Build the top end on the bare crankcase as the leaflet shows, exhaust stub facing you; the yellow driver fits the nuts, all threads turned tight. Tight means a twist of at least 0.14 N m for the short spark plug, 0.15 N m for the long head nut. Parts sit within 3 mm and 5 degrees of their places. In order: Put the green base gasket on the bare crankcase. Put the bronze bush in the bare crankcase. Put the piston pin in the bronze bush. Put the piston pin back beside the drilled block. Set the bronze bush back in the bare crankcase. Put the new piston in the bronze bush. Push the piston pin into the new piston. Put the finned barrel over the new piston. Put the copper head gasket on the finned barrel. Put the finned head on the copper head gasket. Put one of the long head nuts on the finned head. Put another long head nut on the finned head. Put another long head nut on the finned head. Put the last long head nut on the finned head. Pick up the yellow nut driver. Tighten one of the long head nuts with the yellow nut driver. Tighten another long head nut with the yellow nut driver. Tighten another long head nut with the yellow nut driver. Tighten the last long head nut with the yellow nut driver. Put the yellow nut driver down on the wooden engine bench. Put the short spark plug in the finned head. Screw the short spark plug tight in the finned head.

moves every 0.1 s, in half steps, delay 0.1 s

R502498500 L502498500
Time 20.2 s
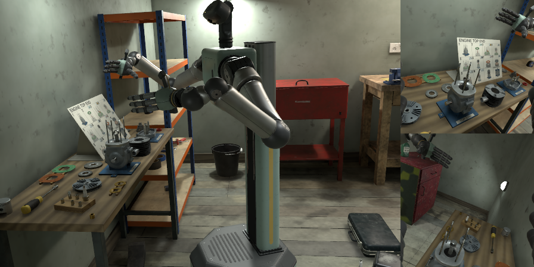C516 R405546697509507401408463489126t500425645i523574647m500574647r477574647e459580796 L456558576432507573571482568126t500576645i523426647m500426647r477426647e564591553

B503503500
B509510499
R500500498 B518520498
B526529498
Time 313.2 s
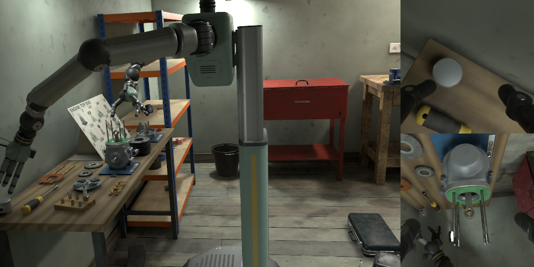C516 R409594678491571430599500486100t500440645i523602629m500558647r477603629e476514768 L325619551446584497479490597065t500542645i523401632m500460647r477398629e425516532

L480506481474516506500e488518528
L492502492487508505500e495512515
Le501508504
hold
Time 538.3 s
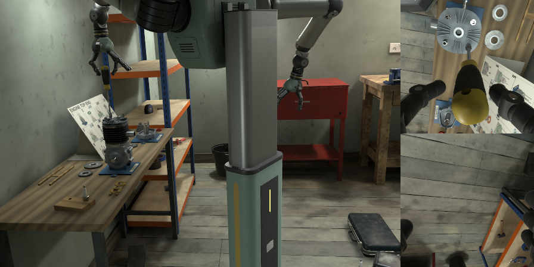C516 R609600706478597513404481482117t500432645i523567647m500567647r477567647e635484637 L399541651500600501402500481045t500532644i523397629m500470647r477399631e404451578

L501498496500388498500e503500505
L501498496500388500500e503500505
L501500496498388498500e501502504
L501498496500388498500e501502504
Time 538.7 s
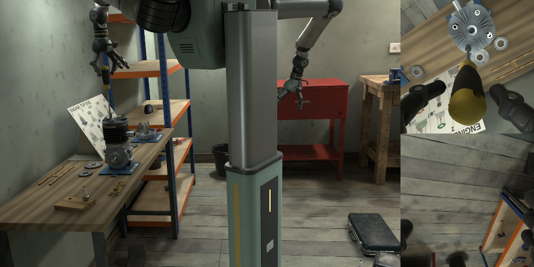C516 R610600706478597513404481482117t500432645i523567647m500567647r477567647e635484637 L399541651500600500449500414045t500532644i523397629m500470647r477399631e404451578

L501500496500388500500e502500502
L501498496500388500500e500504502
L501498496500386498500e502500502
L499500496500388498500
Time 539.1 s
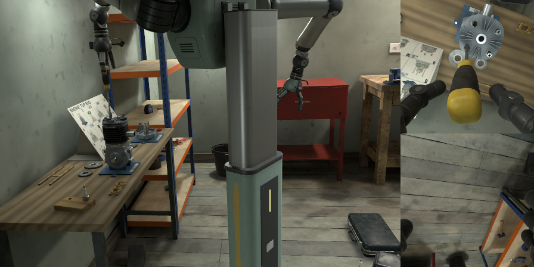C516 R610600706478597513404481482117t500432645i523567647m500567647r477567647e635484637 L399541651500600500531500405045t500532644i523397629m500470647r477399631e404451578

L501498496500386498500e493516503
L501500496500394498500
L499498496500436500500
L499498496
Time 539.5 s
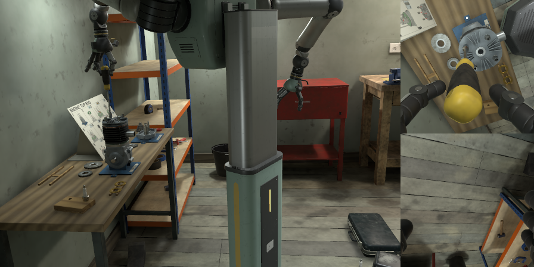C516 R609600706478597513404481482117t500432645i523567647m500567647r477567647e635484637 L399541651501600501589500454045t500532644i523397629m500470647r477399631e402454578

hold
hold
L500498498t500499501m500502500r500498498e505494503
Lt500496501m500505500e507488504
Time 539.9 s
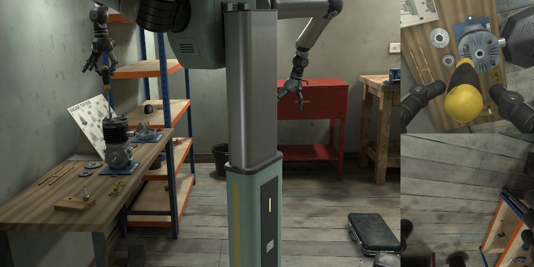C516 R610600706478597513404481482117t500432645i523567647m500567647r477567647e635484637 L399541651500600500591500457045t500532644i523397629m500470647r477399631e402454578

Lm500505500
L499498496500502500500t500495500m500505500e507490504
L501498496500506500500t500494500m500505500e507490504
L501496496500510500500t500494500m500505500
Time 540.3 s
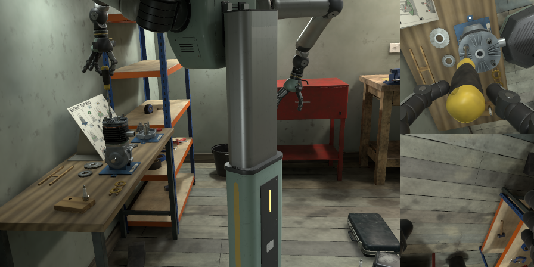C516 R609600706478597513404481482117t500432645i523567647m500567647r477567647e635484637 L399541651500600500590500456036t500528645i523397629m500475647r477400632e403452578

L501498496500520500500t500494500m500505500
L500498498502536500500t500496499m500506499
L500498498502566500500t500489496i500504504m500518493r500500499
L499498496500592500500t500482493i500506505m500529487r500503503e516478503
